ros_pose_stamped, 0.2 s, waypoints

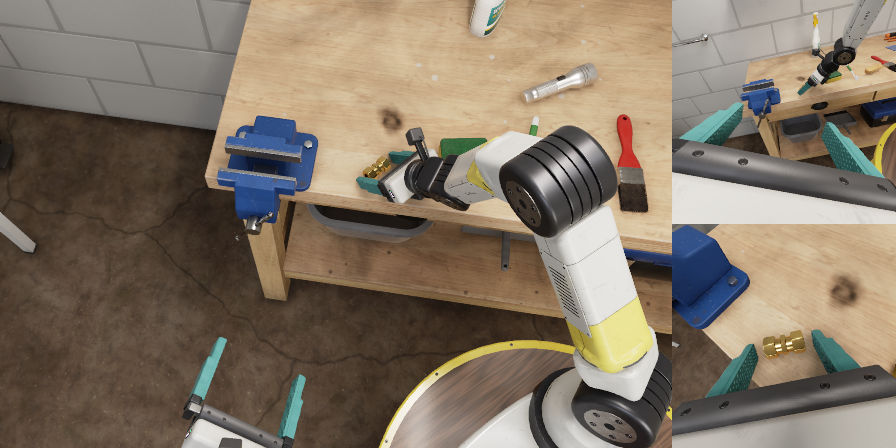R 664 -164 22, 66 6 -75, 9 -100 0, 76. L 407 261 298, 62 -68 -40, -78 -50 -36, 110. Camera 165 307 1261, 33 -24 -91, -59 -81 0
right_pose: {position: {x: 0.6641, y: -0.1640, z: 0.0216}, orientation: {x: -0.934, y: -0.042, z: -0.356, w: 0.016}}
right_gripper: {position: 0.0760}
left_pose: {position: {x: 0.4073, y: 0.2612, z: 0.2980}, orientation: {x: 0.680, y: -0.485, z: 0.537, w: 0.116}}
left_gripper: {position: 0.1100}

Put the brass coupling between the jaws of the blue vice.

right_pose: {position: {x: 0.6661, y: -0.1639, z: 0.0194}, orientation: {x: -0.933, y: -0.041, z: -0.356, w: 0.015}}
left_pose: {position: {x: 0.4073, y: 0.2612, z: 0.2979}, orientation: {x: 0.680, y: -0.486, z: 0.537, w: 0.116}}
